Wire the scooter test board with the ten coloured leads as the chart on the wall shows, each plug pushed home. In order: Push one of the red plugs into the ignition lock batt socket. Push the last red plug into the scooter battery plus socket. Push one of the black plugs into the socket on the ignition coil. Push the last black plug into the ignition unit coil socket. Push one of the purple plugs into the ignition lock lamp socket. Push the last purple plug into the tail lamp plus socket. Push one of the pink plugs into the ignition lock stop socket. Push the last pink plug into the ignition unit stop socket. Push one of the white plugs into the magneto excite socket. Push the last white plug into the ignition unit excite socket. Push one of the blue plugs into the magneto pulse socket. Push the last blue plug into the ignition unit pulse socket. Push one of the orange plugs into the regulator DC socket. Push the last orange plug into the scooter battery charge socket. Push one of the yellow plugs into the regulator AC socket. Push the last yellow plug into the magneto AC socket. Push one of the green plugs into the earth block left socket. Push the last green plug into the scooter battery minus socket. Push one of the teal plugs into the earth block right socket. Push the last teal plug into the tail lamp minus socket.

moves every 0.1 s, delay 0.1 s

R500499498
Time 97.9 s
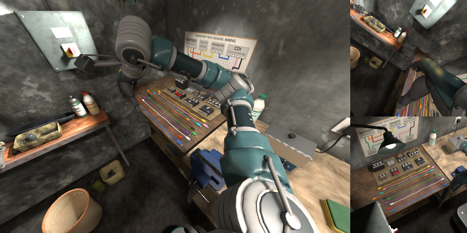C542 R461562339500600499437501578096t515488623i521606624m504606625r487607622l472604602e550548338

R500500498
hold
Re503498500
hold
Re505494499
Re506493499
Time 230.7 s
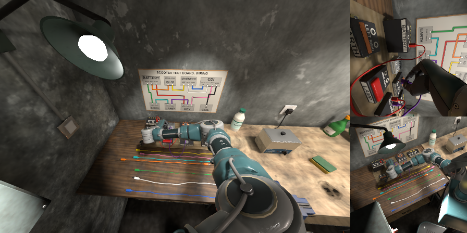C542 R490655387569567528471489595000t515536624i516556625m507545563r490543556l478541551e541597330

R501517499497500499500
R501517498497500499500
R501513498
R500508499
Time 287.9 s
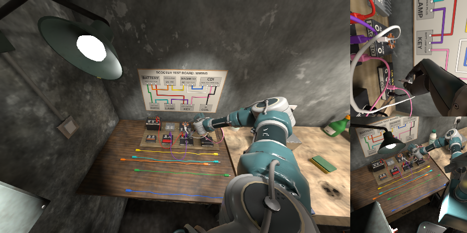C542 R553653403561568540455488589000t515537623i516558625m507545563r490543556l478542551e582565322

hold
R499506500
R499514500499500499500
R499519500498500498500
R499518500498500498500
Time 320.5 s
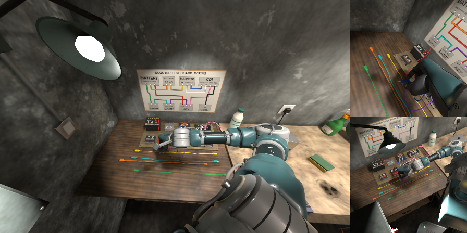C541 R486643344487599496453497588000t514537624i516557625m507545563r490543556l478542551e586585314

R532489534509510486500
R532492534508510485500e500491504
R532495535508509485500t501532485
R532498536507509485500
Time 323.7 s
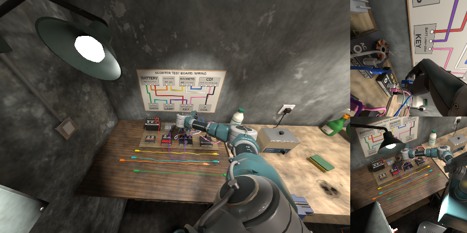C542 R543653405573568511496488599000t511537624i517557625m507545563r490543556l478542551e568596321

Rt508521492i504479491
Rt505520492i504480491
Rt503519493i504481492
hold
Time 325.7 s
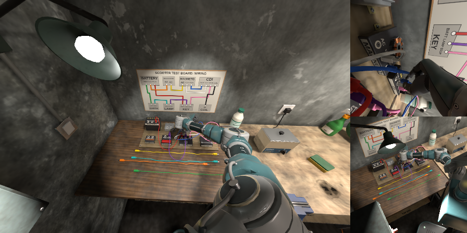C542 R544662405576564502496501600000t516536624i516557625m507545562r490543556l478542551e562600322

R499505498
hold
hold
hold
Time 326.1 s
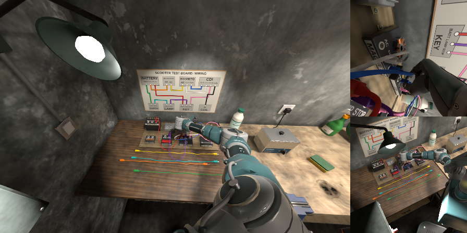C542 R543664405576564502496501600000t516536624i516557625m507545562r490543556l478542551e561601322

hold
R500501499
R500503499
R500505499
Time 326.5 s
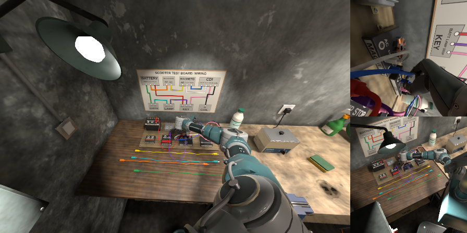C542 R543664405576564502496501600000t516536624i516557625m507545562r490543556l478542551e561601322

R500505498499500500500
R500505498
R500503498
R500503498
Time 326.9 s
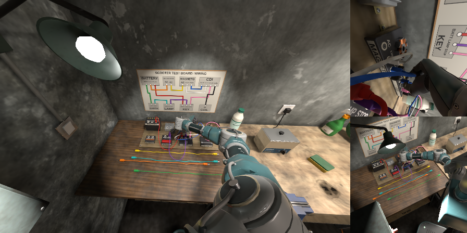C542 R543665405576564502496502600000t515536624i516557625m507545562r490543556l478542551e560602322

hold
hold
R500500498t502513496i502487495
R500499499t501504499i501495499
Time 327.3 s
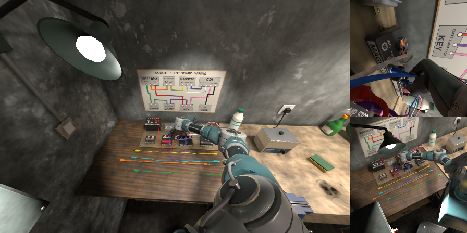C541 R543665405577564502496502600000t515536624i516557625m507545562r490543556l478542551e560602322

R500498499t500499500i500501500
R501499498t500499500i500501500
R504499497504500502500t500498500i500502500
R506499496507500504500t500498500
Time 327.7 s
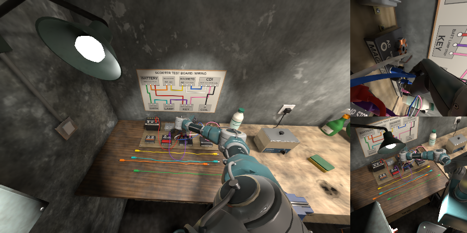C542 R543665405576564501496502600003t514534624i516559626m507545562r490543556l478542551e560602322

R505499496505499503500t500497500i499503500
Rt500498500
R499499499501500500500
Rm500500502r500499502l500499501
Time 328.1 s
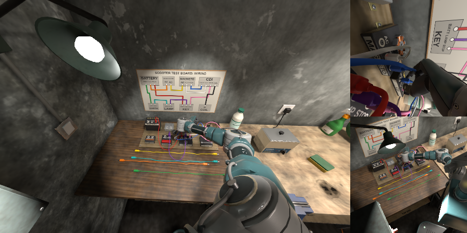C542 R545665404574567506495496600007t514531624i515562626m507545562r490543556l478542551e564601321

Rt501500500m500499507r500500504l501498505
Rt501503500i501496500m500499511r500498510l501497509
R501498499t501505500i501493500r500498508l501498507
Rt500505500i501493500
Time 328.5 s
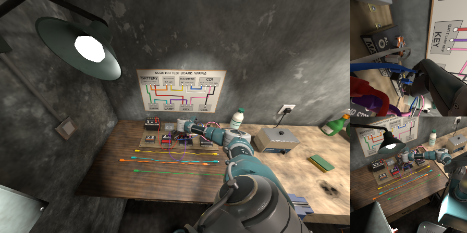C542 R545665405574567506496495600006t515532624i515562626m507543569r490542561l478540556e564601321

Rt500505500
Rt501512496i502486495m500500499r500500499l500500499
Rt503525489i505473487m500500497r500500497l501500497
R500498498t505535482i508464479
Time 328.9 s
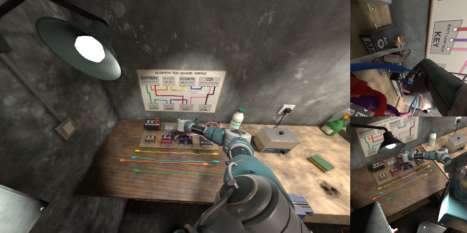C542 R545665405574567506496495600000t515535625i516557626m507544573r490540565l479539559e564601321

R500498498i507466480m500500497r500500497l501501497
Rt504534482m500500497r500500497
Rm500500497r500500497l500500498
Rm500500497r500500497l500500498
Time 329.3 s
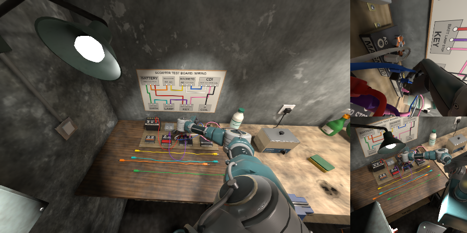C542 R545665405574567506496495600000t516537624i516557626m507544569r490540561l479540555e564601320

hold
Rt504533483m500500497r500501497l500501498
hold
Rm500500497l500501498
R500498498m500501498r499501499
hold
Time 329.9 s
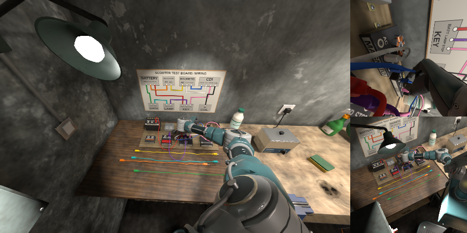C542 R545665405574567506496495600000t516537624i516557626m507544564r490541557l478541552e564601320

hold
R499502497500501499500r500501499l500501499
R498505496
R498509494
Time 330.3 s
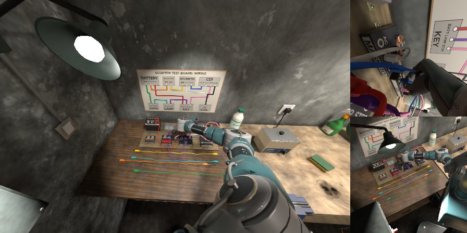C542 R545665405575566506497495600000t515537624i516557626m507545563r490542556l478541551e563602321

R499512494
R499514493
R499516493t505531484r500501500
R500513494t505529485
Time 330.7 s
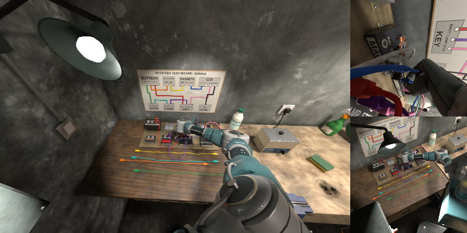C541 R545667404575566507497494600000t514539623i516559626m507545563r490542556l478542551e563603321

Rt506530485i508463479
hold
hold
R500503496499500500500t504515494i504479492
R499496497500501500500t501500500i500499500
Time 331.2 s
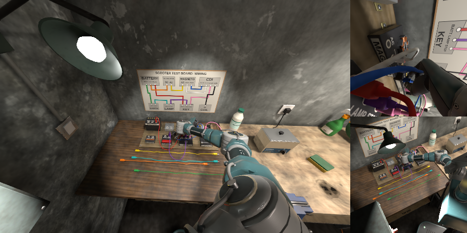C541 R545668405575566507497493600000t512540622i516560626m507545563r490543556l478542551e563603321

R493488497t500499500i500501500
R487479496t499499500i499501500
R485464494t499498499i499501499e504487507
R489455491t500498500i500501499m500500501
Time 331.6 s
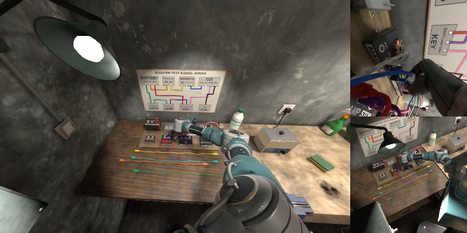C542 R540659403575566506497493600001t513538622i515562627m507545563r490543556l478542551e563600321

R496453483499501500500t501497501i500501499m500499505r500500503l500499501
R501456473498502501500t502497502i500499500m500499504r500498506l501498505
R505469460i500498500m500497505r500499504l500499504
R506482450498502501500t501498501m500498504r500498505l501499506
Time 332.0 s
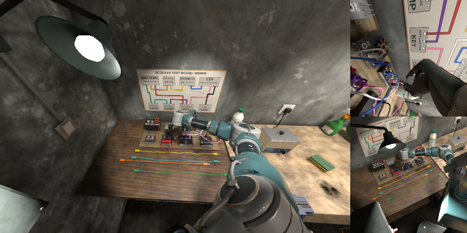C542 R540642393574567505499494600004t514534624i515562626m507543568r490542561l478540554e573592321

R506493444m499499504r500499504
R506499443r500498503l501499504
R506504443498502500500m500501502r500500502
R506508444l500500501e515489492
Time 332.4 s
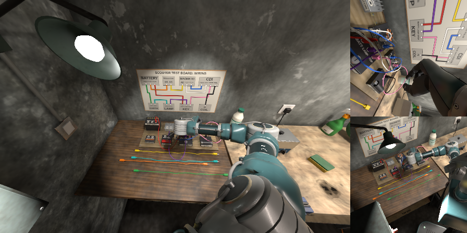C542 R542640372574567503500496600004t514533624i515561626m506542572r490540565l479539559e581588317

R505515446498502501500m500501502r500500501
R505524450t501500500
R505535457498502501500
R504542464498502501500m500501501
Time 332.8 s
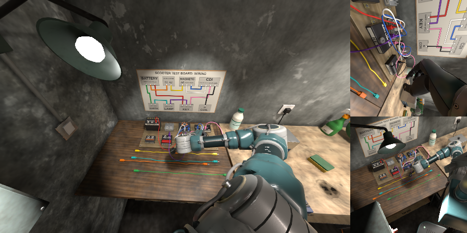C541 R545650349573569500502498600004t515533624i515561626m506543574r490540566l479539560e586588313

R503544472499502501500
R502541477
R502535481499501500500
R502527485
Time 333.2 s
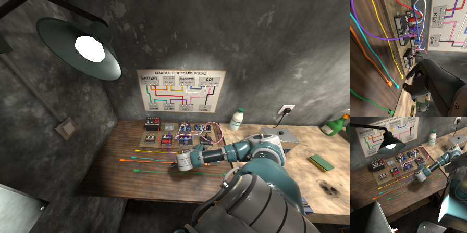C541 R546668339572569497504500600004t515533624i515561626m506544575r490540566l479539560e584597309

R501515491
hold
hold
hold
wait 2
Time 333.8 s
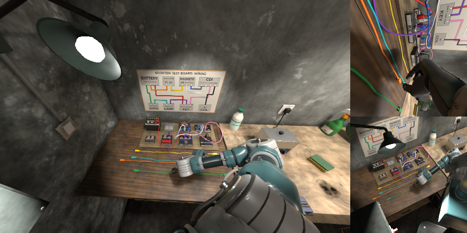C541 R546671337572569497504500600005t515533624i515561626m506544575r490540566l479539560e584599308

R500500500
hold
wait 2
R500509497500501501500
R500516496500502501500
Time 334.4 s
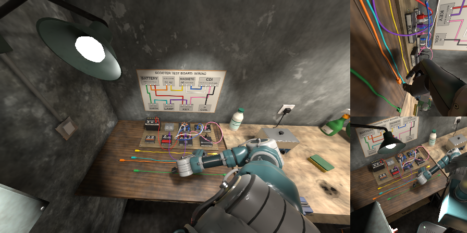C541 R546672337572569497505500600004t515533624i515561626m506544575r490540566l479539560e584600307

R500515495
R500509495
R500505496
R500502498
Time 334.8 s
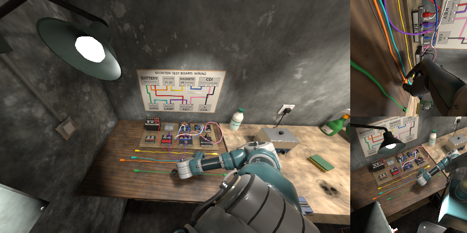C541 R546677336572570495506500600005t515533624i515561626m506544575r490540566l479539560e583603306

hold
hold
Rt500503500i501496500
Rt500505500i501493500
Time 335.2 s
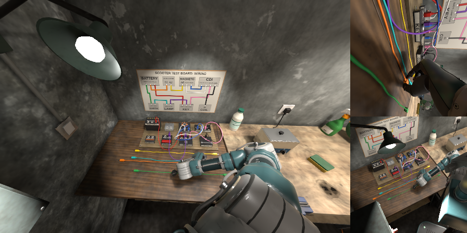C541 R546678336572570495506500600003t515534624i516560626m506544575r490540566l479539560e583603306

Rt500505500i501493500
Rt500506498i501492497
Rt502519492i503480491m500500497r500500498l500500498
Rt504530486i506470484r500500497l501500497
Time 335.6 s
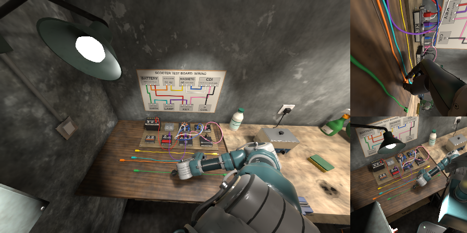C541 R546678336572570495506500600001t515535625i516557626m506544574r490540566l479539559e583603306

Rt505533484i507469483m500500497r500500497
Rt504533484i506468483m500500497r500500497l501501497
Rm500500497r500500497
Rm500500497r500500497l500500498
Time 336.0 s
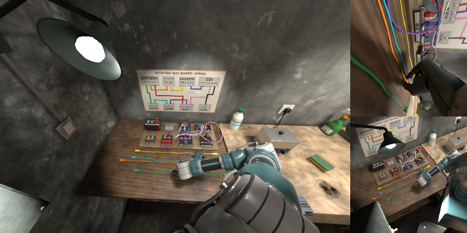C541 R546678336572570495506500600000t515536624i516557626m506544570r490540562l479540556e583603306

R499498499i506468482m500500497r500500497l500500498
R499489500501500502500e504490505
R499478501501500505500t507532484m500500497r500501498l500501498e509480507
R499466501501501510500e517466508
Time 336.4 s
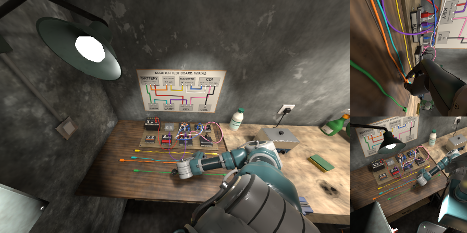C541 R546673336569572496506500600000t513537624i516557626m507544566r490540558l479540553e584599308

R498458502501501515500m500500497r499501498l500501498
R495454508501501518500
R490455514501502519500
R484462521501502519500m500501499r500502499
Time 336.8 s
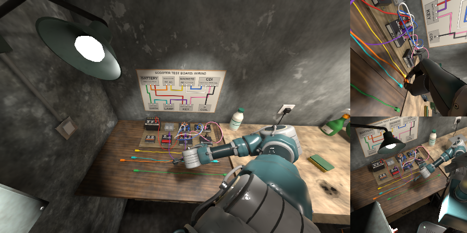C541 R543656340550587496508500600000t513537624i516557626m507544563r490541557l478541551e592578311

R479469527502502519500
R477474532502502519500
R476477533502501519500
R476480533503501519500
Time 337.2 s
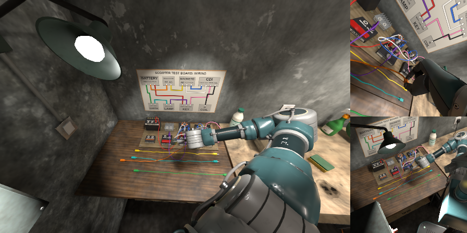C541 R533645353524597497511500599000t513537624i516557626m507545563r490543556l478541551e594565312

R475481533503502519500t508532484l500501500
R475484534503502520500
R474488535503501520500
R474492535503501519500
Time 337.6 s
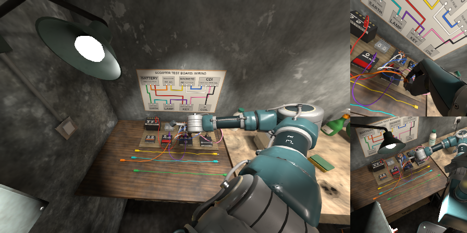C541 R521639369495600501514499599000t514537624i516557626m507545563r490543556l478542551e593564312

R474496535504502519500
R473499536504502519500
R473500536504502519500
R474501535504502519500
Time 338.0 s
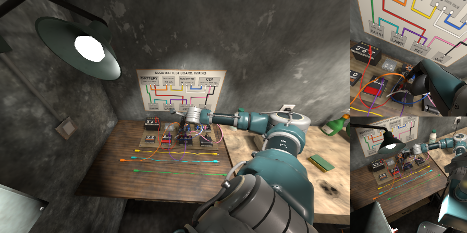C542 R509638385468595506517499599000t514537624i516557626m507545563r490543556l478542551e590575314

R474502535505502519500
R475509534505502519500
R476518531504502519500
R483530522504501518500
